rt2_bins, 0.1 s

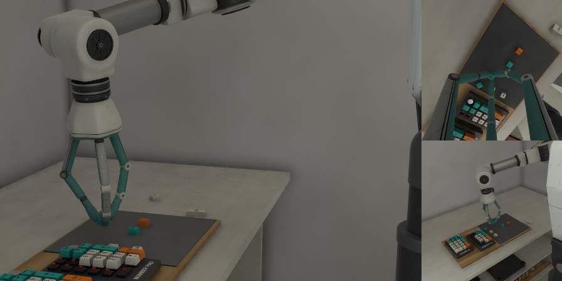R 525 -117 58, -2 -14 -99, -100 -1 2, 14, tips 0 -12 199, 12 6 199, -13 6 199. Base. Camera 138 891 399, 20 -96 -20, -98 -20 1

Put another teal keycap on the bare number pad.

0 127 146 128 121 128 127 254 128 128 128 128 128 128 128 128 128 128 128 128
